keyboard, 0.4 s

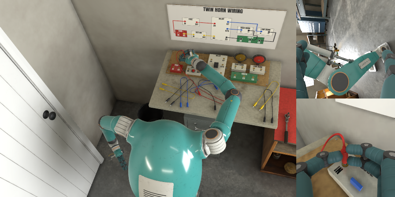R 20 1419 1332, -43 31 85, 88 -7 47, 5, tips 0 -13 130, 12 8 131, -12 9 132. L -477 1885 702, 40 38 -83, -21 93 32, 126, tips 0 75 145, 12 -74 147, -12 -74 147. Base. Camera 2340, -13 82 56, 99 16 0

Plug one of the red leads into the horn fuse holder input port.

R> f2 j1 x5 thumb 0 4 -2 index 0 -3 -1 middle 0 -4 -3
